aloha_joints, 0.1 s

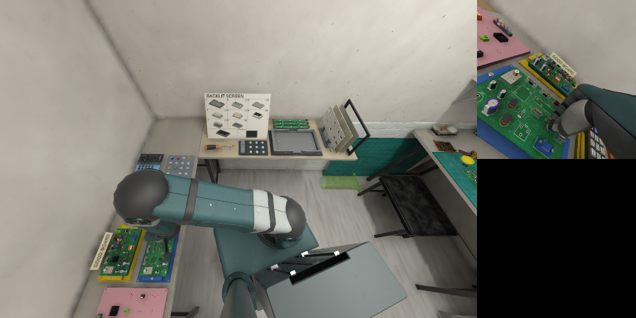R joints -70 54 119 -30 3, 209 469 842, -3 1 -100, 38 93 -1, 0, tips 16 38 125, 16 57 126, 7 44 67. Torso joints 745. Base. Camera 6 150 1684, 51 -18 -84, -32 -95 0
[-1.228, 0.946, 2.070, -0.516, 0.053, 0.00, 0.016, 0.038, 0.125, 0.016, 0.057, 0.126, 0.007, 0.044, 0.067, 0.745, 0.000, 0.000, 0.000]

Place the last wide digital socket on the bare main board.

[-1.228, 0.952, 2.067, -0.519, 0.054, 0.00, 0.017, 0.044, 0.124, 0.017, 0.052, 0.124, 0.007, 0.044, 0.068, 0.745, 0.000, 0.000, -0.001]
